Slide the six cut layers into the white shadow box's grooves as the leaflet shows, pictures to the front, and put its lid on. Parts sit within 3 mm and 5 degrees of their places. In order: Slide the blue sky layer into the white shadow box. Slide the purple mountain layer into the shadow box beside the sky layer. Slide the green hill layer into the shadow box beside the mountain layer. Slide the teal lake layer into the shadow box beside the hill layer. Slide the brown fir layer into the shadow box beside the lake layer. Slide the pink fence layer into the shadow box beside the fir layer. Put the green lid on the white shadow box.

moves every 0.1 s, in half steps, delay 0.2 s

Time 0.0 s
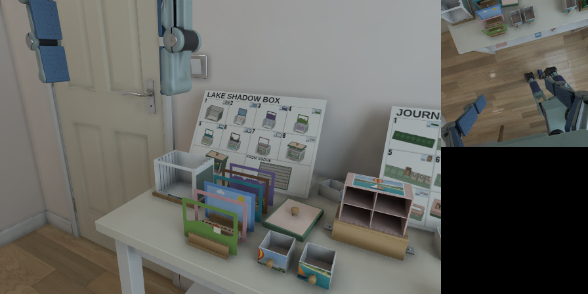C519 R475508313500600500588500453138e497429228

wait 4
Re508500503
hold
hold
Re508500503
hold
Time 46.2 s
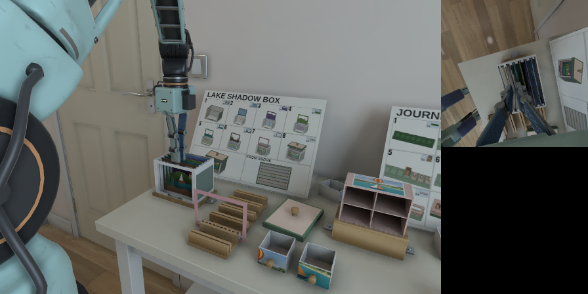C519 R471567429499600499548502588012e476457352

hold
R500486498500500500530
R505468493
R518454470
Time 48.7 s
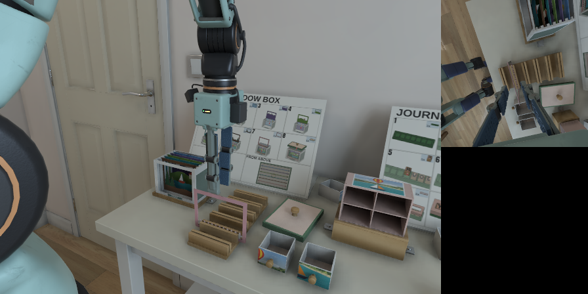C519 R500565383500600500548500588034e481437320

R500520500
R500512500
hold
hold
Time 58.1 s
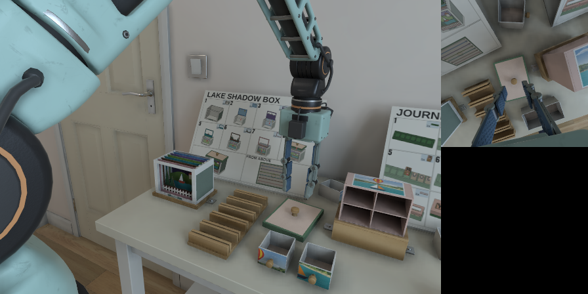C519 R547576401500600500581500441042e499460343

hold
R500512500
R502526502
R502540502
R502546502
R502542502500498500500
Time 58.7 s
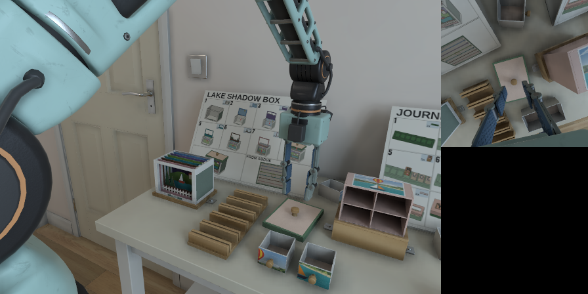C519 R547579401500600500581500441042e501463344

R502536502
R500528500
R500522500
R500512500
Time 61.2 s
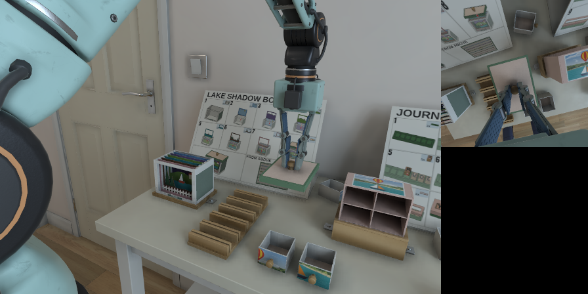C519 R540557405500600501590500456018e493452338

R447500524502464502500
R445500523500464502500
R444500525500464502500
R444500525500464500500
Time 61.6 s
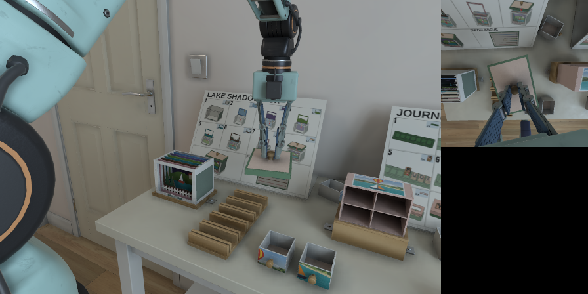C519 R528556410500600501599500483018e489451339

R447500524502462500500
R447500524502464500500
R447500524500464500500
R444500525500464502500
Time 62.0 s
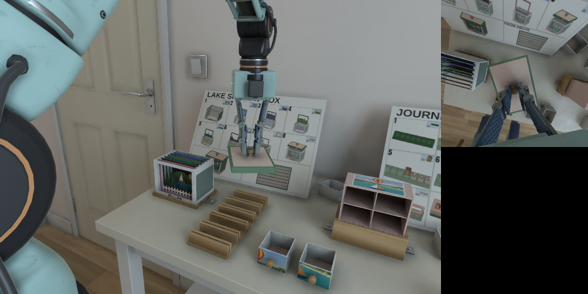C519 R516556415500600501599500511018e486450340

R444500525500464502500
R447500524500464500500
R447500524500464500500
R445500523500464502500
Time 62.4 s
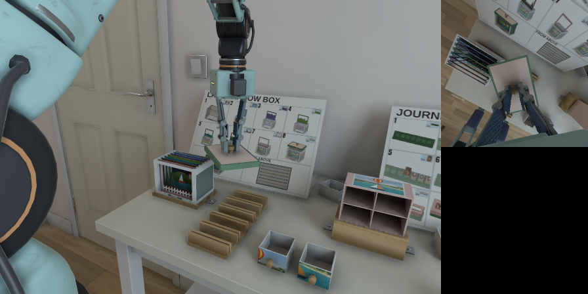C519 R504556421499600501592501538018e484451342

R445502523500462500500
R446500526502462500500
R444500525502464502500
R447500524500464502500
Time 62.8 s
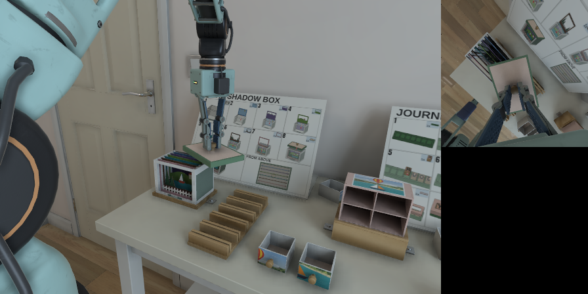C519 R492556426499600500578501563018e481452345

R447502524500464500500
R451504522500468500500
R455508519500472500500
R472514513502482500500
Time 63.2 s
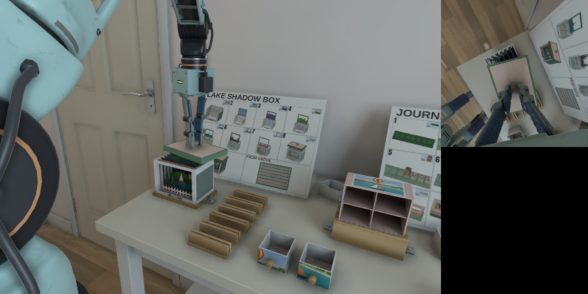C519 R480556431498600500558501581018e479455349

R487520506502490500500
R496514501
hold
hold
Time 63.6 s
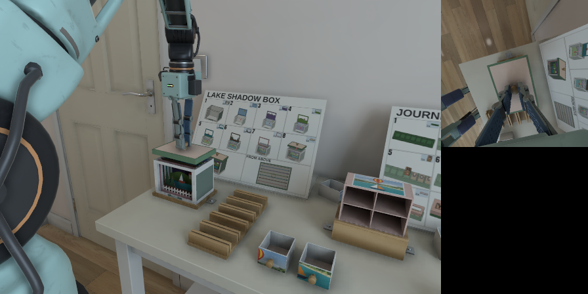C519 R475559433498600501548500588018e478457351

hold
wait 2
R500504500
R498508500498500498500
R498510500
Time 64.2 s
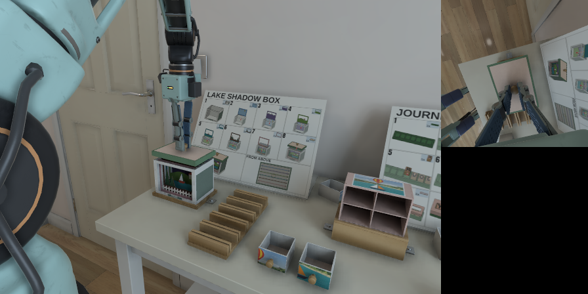C519 R474560433498600501548500588018e478457351

R498510502500500498500
R500510500
R500510500
R502510502
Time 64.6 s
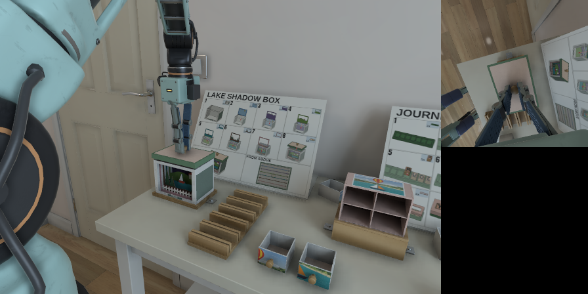C519 R474562433500600500548500588018e477457352

R502510500
R500510500
R500510500
R500510500
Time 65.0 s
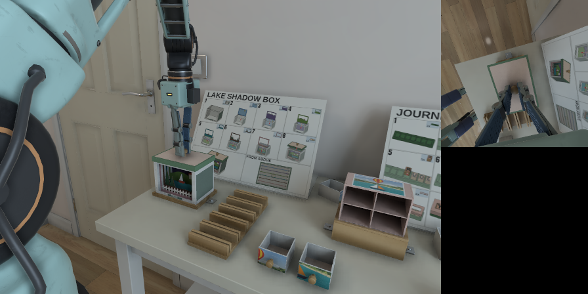C519 R474564433500600500548500588018e477458353

R500510500
R500510500
R500512500
R500512500
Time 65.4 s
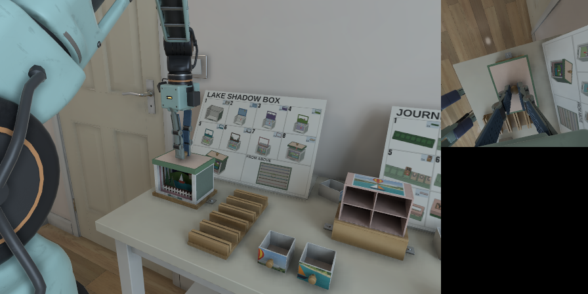C519 R474566433500600500548500588018e478459353

R500500500
hold
hold
R500502500
hold
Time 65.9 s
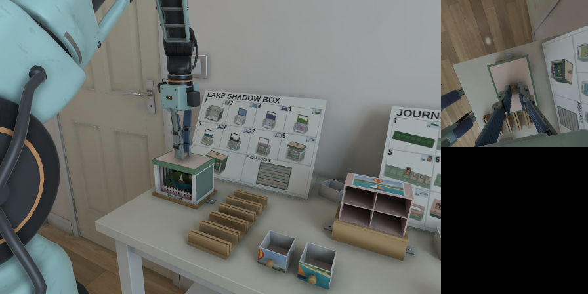C519 R474566433500600500548500588018e478459353

hold
R500504500500500500524
hold
hold
R500498500
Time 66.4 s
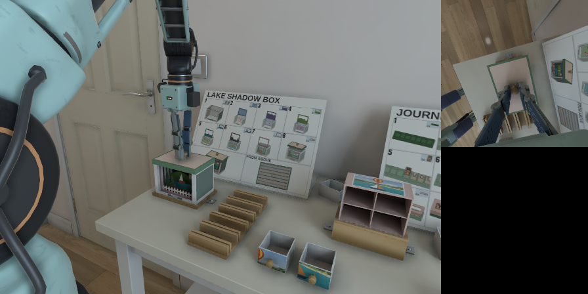C519 R474566433500600500548500588032e478459353

hold
hold
R500494500
R500482500
R500462500
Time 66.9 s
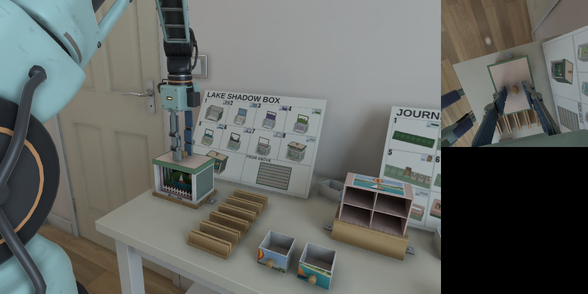C519 R474566433500600500548500588042e477459353

R500440498
R498426488
R494420469
R492428455
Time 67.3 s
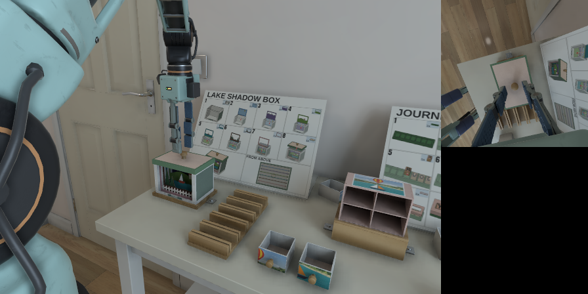C519 R474556433500600501548499588042e476454349

R494440453
R495458461
R495474473
R498488486
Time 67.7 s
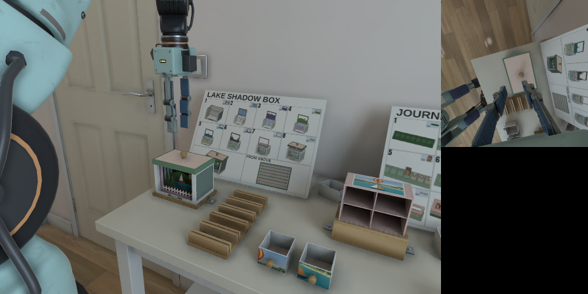C519 R473541424500600501548499588042e474445338

hold
R500500500
hold
hold
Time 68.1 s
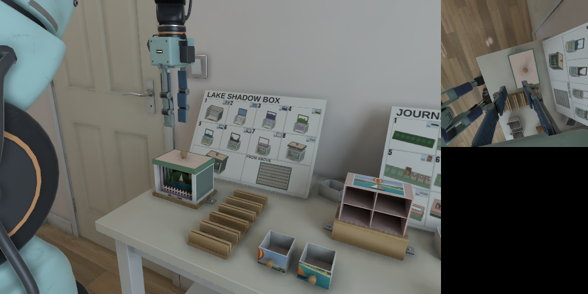C519 R472539421500600501548499588042e474443336

hold
hold
hold
hold
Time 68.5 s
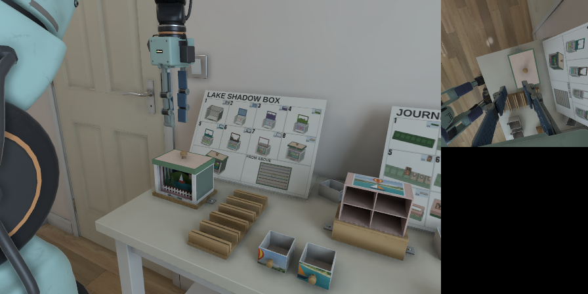C519 R472538421500600500548500588042e474443336

hold
hold
hold
hold
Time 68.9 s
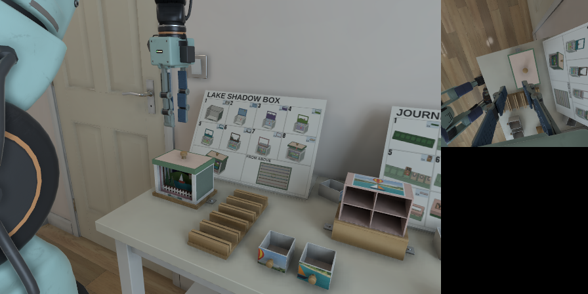C519 R472539421500600500548500588042e474443336

done
